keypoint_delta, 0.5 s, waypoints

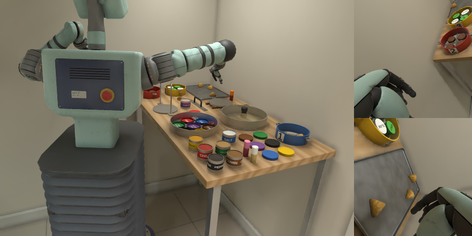R 257 396 1546, 38 91 15, -38 0 93, 31, tips 13 9 105, 13 70 105, 6 36 63. L -428 286 1355, 1 100 0, -19 0 -98, 28, tips 13 -12 104, 13 -67 106, 6 -37 62. Base. Camera 503, 1 38 92, 100 -3 0

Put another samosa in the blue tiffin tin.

R487556522501500511485500513t500499500i500500500m500500499 L500500500499500496501500505t500500500i500500500m500500500 B500500500
